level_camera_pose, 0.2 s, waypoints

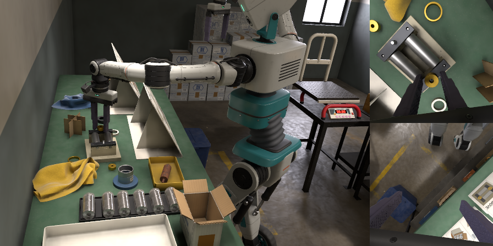R 188 372 1820, 0 100 0, -67 0 -74, 128. L -288 682 1326, 0 100 0, -95 0 32, 39. Base. Camera 769, 4 43 90, 100 -9 0
R547593705500600500433500426128 L428670582500600500405500532039 B500500500

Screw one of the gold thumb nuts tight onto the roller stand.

L428671582500600500404500528003
